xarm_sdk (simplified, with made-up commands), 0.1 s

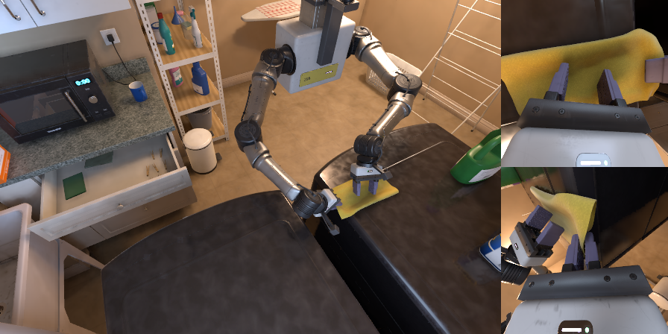R 637 -268 273, 0 82 -57, 0 -57 -82, 7. L 646 -148 287, 51 -18 -84, -34 -94 0, 49. Base. Camera 944 -729 1088, -57 24 -78, 42 91 -3
right.set_servo_cartesian([637.3, -267.7, 273.1, -125.0, -0.1, -0.1])
right.set_gripper_position(67)
left.set_servo_cartesian([646.0, -147.5, 287.5, 180.0, -32.9, -19.7])
left.set_gripper_position(443)
base.move(0.0, 0.0, 0.0)

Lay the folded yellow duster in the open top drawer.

right.set_servo_cartesian([637.3, -267.8, 276.2, -124.9, 0.0, 0.0])
right.set_gripper_position(52)
left.set_servo_cartesian([645.0, -147.2, 294.7, 180.0, -32.9, -19.8])
base.move(0.0, 0.1, 0.0)
